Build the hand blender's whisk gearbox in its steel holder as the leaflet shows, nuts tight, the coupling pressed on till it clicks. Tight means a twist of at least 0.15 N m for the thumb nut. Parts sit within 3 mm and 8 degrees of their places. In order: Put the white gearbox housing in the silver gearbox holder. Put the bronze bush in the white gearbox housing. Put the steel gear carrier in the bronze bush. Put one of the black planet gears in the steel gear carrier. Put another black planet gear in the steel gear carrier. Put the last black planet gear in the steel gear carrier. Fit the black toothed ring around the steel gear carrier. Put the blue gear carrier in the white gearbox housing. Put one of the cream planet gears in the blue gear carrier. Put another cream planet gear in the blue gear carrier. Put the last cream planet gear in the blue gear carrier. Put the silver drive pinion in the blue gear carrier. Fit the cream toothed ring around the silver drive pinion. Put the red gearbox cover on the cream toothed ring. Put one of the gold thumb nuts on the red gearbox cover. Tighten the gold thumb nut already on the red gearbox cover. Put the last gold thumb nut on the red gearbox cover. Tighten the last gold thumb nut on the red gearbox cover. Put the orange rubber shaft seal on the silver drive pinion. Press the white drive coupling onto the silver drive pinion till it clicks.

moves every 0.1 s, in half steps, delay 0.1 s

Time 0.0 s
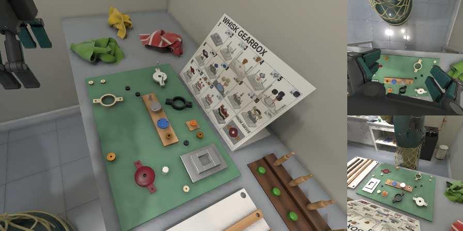C553 R440561321500600500478500598112e481493208

hold
B500500504
B502500514
B504500528
R499502504 B505500540
B506500552
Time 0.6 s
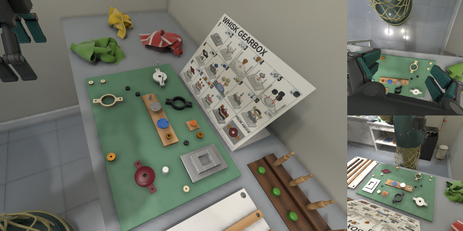C553 R435561327500600500472500596112e482493214

B507500562
B507501568
R499500502 B508501572
B509501573
B509501571
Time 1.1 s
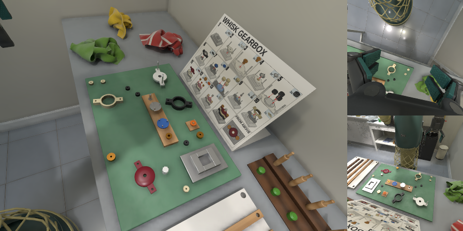C553 R409561347500600500449500586112e483493249

B508501568
B507501560
B506500551
B504500539
B503500527
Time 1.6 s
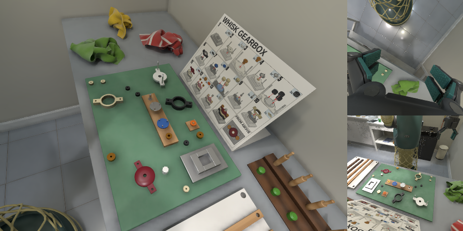C553 R381561360500600499431500572112e475493283

R501498498 B502500513
R504498498
hold
hold
hold
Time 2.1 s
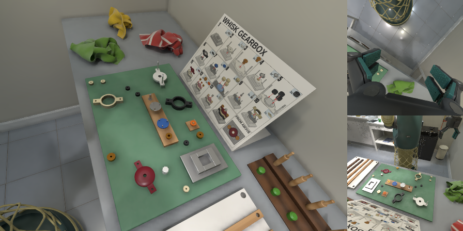C553 R377560361500600500428500570112e473493289

R516506505500508500463
R535512509500516500500
R556518513500524500500
R570522517500532500500
R581526522500538500500
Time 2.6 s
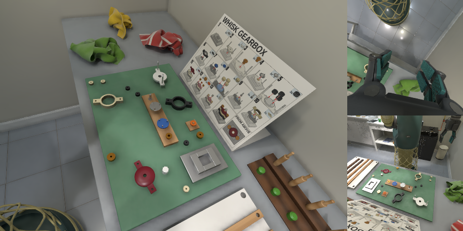C553 R387564364500600500439500580075e477493287

R587530521500540500500
R590530523501542498500
R590530523501542498500
R590530523500544500500
R592530524500542500500
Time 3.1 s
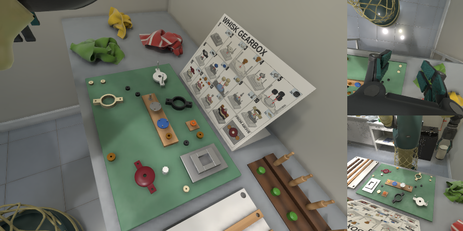C553 R411572370500600500475500597075e487496280

R592530524501542498500
R590530523501542498500
R588530522501542498500
R590530523501542498500
R593530522500542500500
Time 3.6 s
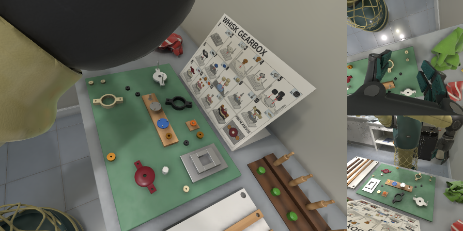C553 R436581377500600500516500599075e494500275

R590530523500542500500
R590530523501542498500
R590530523501542498500
R590530523501542498500
R590530523501542498500
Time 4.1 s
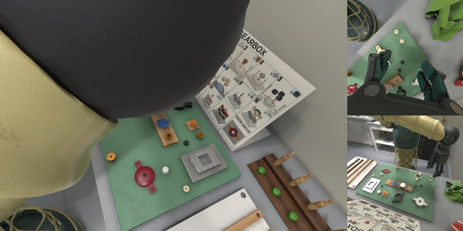C553 R461589384500600499554501584075e499506273

R590530523501542498500
R590530523503542499500
R588532522503542499500
R587530524501542498500
R585528524501540498500
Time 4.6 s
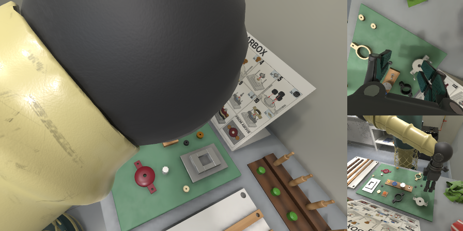C553 R486598390499600500583501556075e501513273

R578526523501536498500
R566522517501530498500
R552520512501526498500
R532518509501516498500
R516516505501508498500
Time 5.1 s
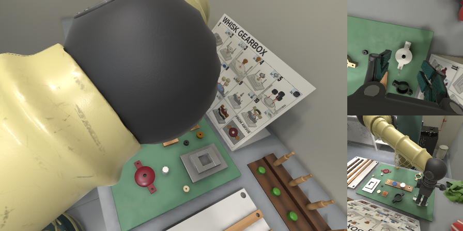C553 R505605395500600500596501528075e501521277

R505510503
hold
hold
R497498501
hold
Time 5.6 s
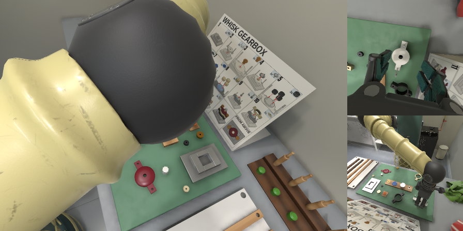C553 R506607396500600500597500526075e501522278

hold
hold
R486504493e498488499
R474512488
R481526492
R495542497
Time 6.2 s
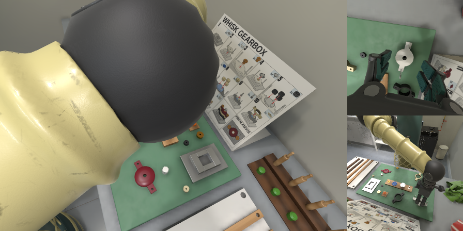C553 R503608394500600500596500526075e501521278

R501550498499500502500
R501548498
R500534500
R500524500
R500512500
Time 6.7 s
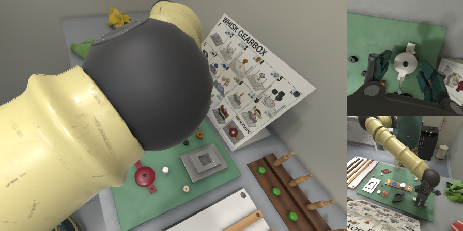C553 R503620394500600500596500526075e502527279

hold
hold
R500498500500500500485
hold
hold
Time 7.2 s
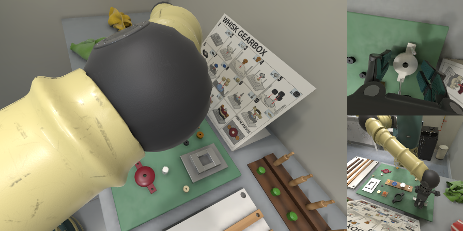C553 R503621394500600500596500526067e502527279

hold
R497498501500500500485
hold
R500500500
hold
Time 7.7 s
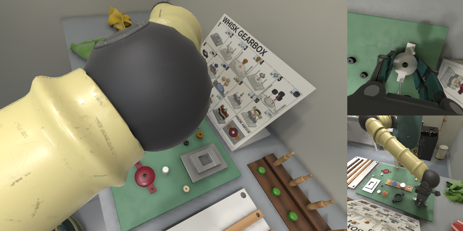C553 R503621394500600500596500526054e502527279

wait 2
R500480500
R501462496
R508456477500510500500
R519466453500520500500
R528474435500528500500
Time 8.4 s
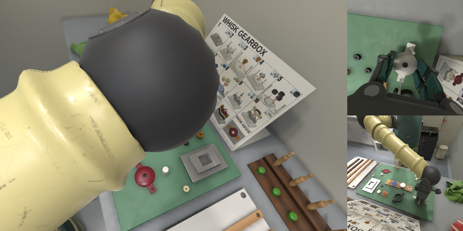C553 R503615392500600500597500523054e503523276

R531482423499534502500
R534484419499536502500
R535486418499536502500
R535486418499534502500
R536486416500534500500
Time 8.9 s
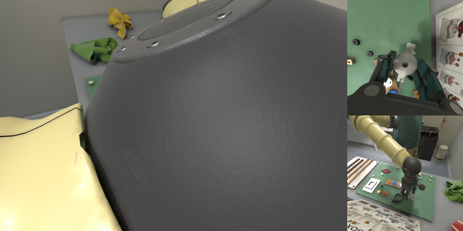C553 R513610372500600500600500492054e512514257

R536492416500536500500
R535496418499536502500
R536502419497536501500
R536502419497536501500e512478434
R535502418500536500500
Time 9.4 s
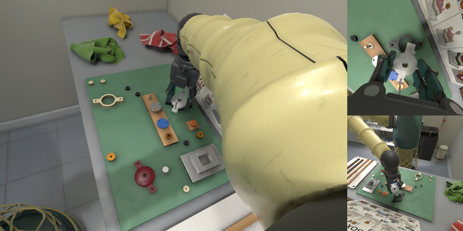C553 R523608349500600500591500459054e519507236

R534502419500534500500
R535504418499534502500
R535504418499534502500
R535502418498536499500
R534502419498536499500
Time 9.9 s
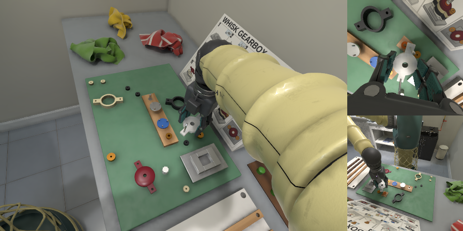C553 R533609326499600501573501431054e522503215

R533502421500534500500
R530504424499532502500
R525504435497528501500
R521504449498522499500
R514506468498514499500
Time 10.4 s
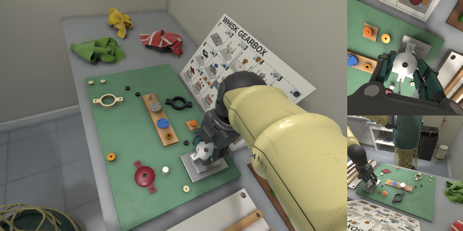C553 R542611305499600501547501412054e523502197

R508510481500508500500
hold
hold
hold
hold
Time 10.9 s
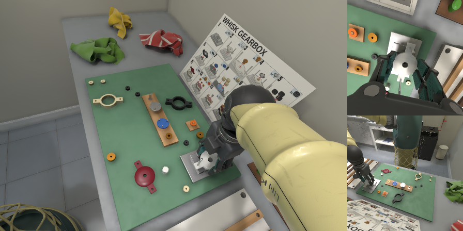C553 R544613300500600500541501409054e523503193

hold
R499500502
R498498503
hold
hold
hold
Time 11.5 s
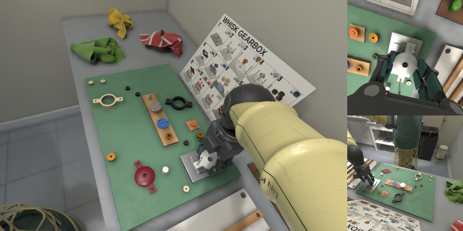C553 R544612300500600500541501409054e523502193

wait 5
R496498507500502500500
R492498512
R492500512498502499500
R496502507
R498502503500502500500
hold
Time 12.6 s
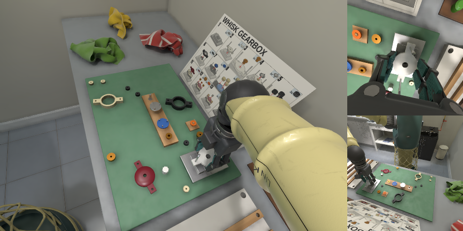C553 R543613302500600500539500408054e523502196

hold
R499498502
hold
hold
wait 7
R500504500500498500500
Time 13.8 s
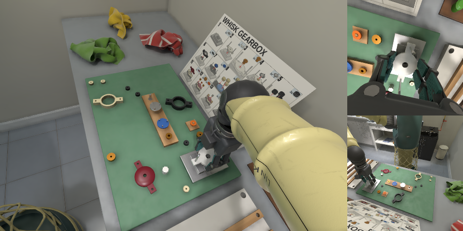C553 R543613302500600500539500408054e523502196

R500508500
R500508500
R498506499
hold
hold
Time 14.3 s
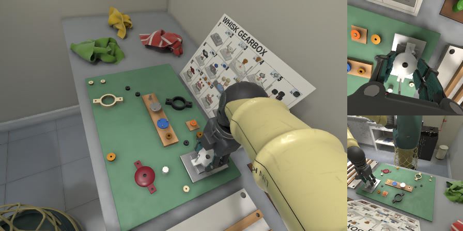C553 R543614302500600500540500408054e524502196

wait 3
R498504499
hold
R498502499
hold
R500502500
hold
hold
R499502502
hold
hold
R496502502
R497502501
hold
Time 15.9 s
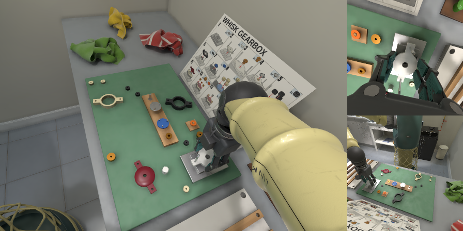C553 R543614302500600500540500408054e523502196

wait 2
R498502499500498500500
hold
R499502497
hold
R501502498500502500500
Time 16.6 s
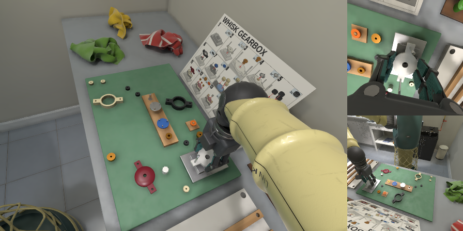C553 R543614302500600500540500409054e524502196

R501502498
R501502498500502500500
R502502501
hold
R501502503500498500500
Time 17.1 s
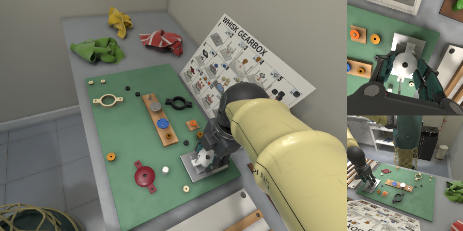C553 R543614302500600500539500408054e524502196

R501502503
R499502504500498500500
hold
hold
hold
hold
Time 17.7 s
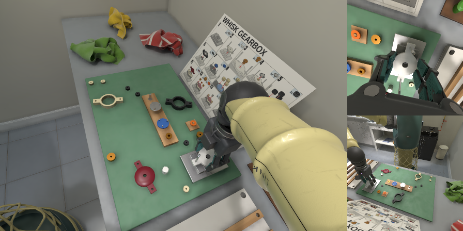C553 R543614303500600500540500408054e524502196

R498502503
R496502502500502500500
hold
R496502499500502500500
hold
R497502498
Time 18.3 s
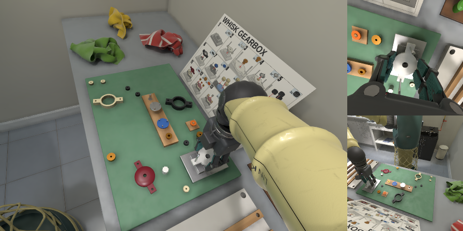C553 R543614303500600500539500408054e523502197

R497500498500498500500
R497498498
R498498496499498502500
R498498496499498502500
hold
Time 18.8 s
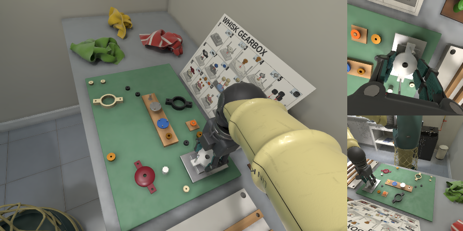C553 R543614302500600500540500408054e524502196

hold
R498500499
R500502500499502502500
hold
hold
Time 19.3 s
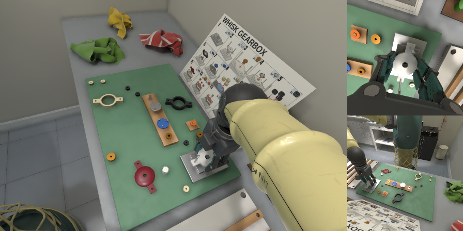C553 R543614302499600500540501408054e524503196

R500498500498500499500
hold
hold
R498506499
R499512502
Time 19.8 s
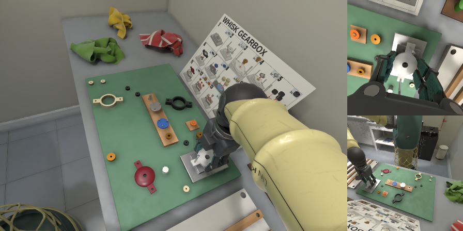C553 R543615303500600500540500408054e524503196

R499514502
R499510502
hold
R498502499
hold
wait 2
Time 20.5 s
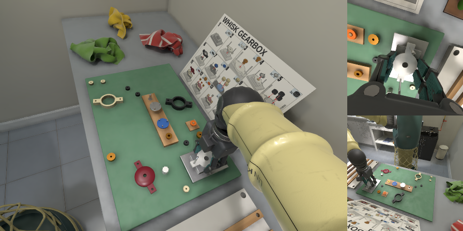C553 R543617303500600500540500408054e524504197

hold
R498500499500500500510
hold
hold
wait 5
R500482500
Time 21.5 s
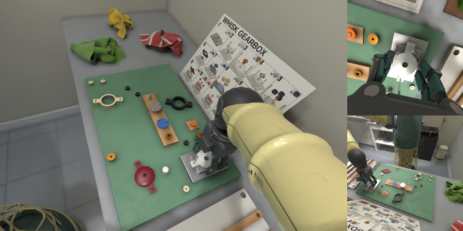C553 R543617302500600500540500408064e524504197

R500464500
R498448503
R495444504
R487448508
R477458514500500500466
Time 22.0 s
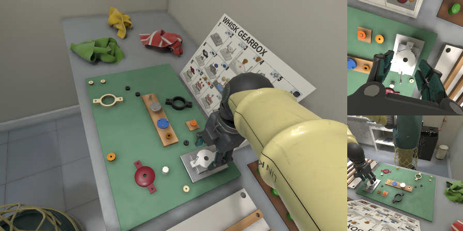C553 R542607303500600500540500408064e522500195

R454476530
R434494546500498500500
R425512553
R429526550
R438540541
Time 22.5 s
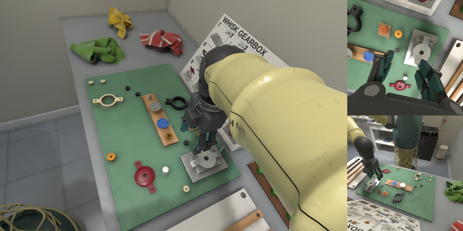C553 R529603312500600500540500409064e520494203

R445548536502498501500
R456544531
R465536525
R477526516
R490518508
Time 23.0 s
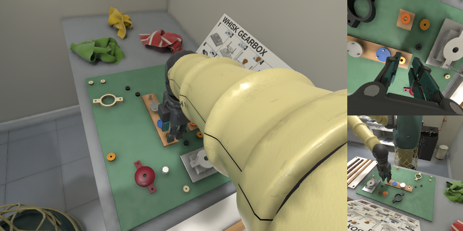C553 R515614321500600500541500409030e519496217

R496510502
hold
hold
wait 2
R501500498
hold
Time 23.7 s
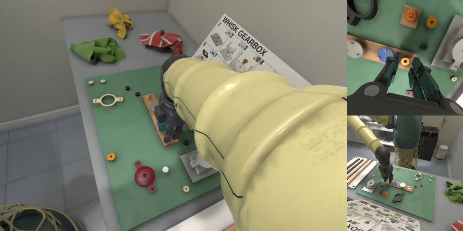C553 R514617322500600500541500409030e519497218

hold
hold
R501508503
R501518503
R502518501
